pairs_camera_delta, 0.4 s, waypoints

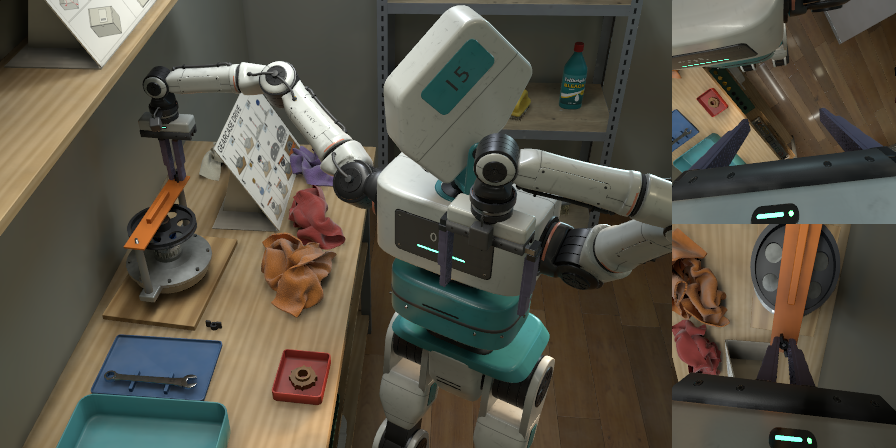R -404 -126 1984, 4 79 61, -98 -9 18, 16. L 245 112 1293, 4 79 61, 84 30 -45, 128. Base. Camera 1330, -4 -79 -61

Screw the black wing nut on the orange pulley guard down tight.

R: position x=+0 y=+1 z=+1 rotation rx=+1.9 ry=+36.1 rz=+27.6 grip=-16 | L: position x=+0 y=+0 z=+0 | base forward=+0 left=+0 turn_left=+0.0
